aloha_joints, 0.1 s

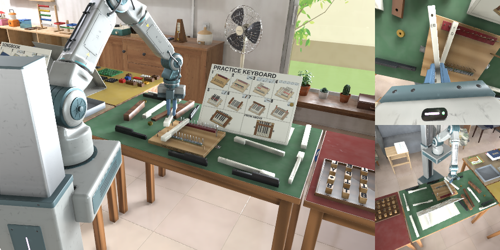R joints 16 40 -18 102 18 41 -41, 508 -256 892, -1 1 -100, -5 -100 -1, 12. Torso joints 541. Base. Camera -738 -412 1431, 90 6 -43, 8 -100 2
[0.282, 0.702, -0.320, 1.781, 0.317, 0.718, -0.721, 0.11, 0.541, 0.000, 0.000, 0.000]

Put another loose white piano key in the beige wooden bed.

[0.312, 0.735, -0.373, 1.788, 0.389, 0.695, -0.572, 0.00, 0.541, 0.000, 0.000, 0.000]
